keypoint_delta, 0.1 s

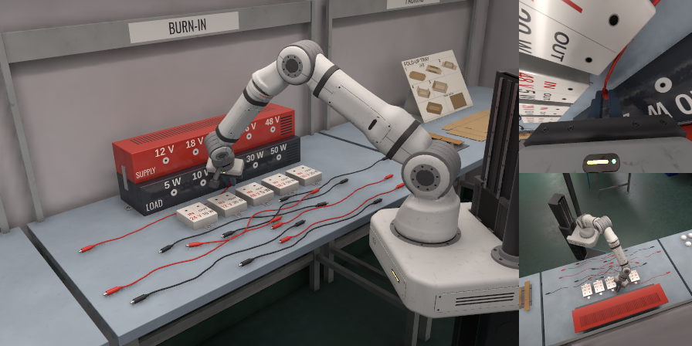R -120 665 1505, 8 79 61, -97 -7 22, 10. Base. Camera 708, -1 39 92, 100 4 0

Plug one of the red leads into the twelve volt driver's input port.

R512466504475519478488512484 B500500500
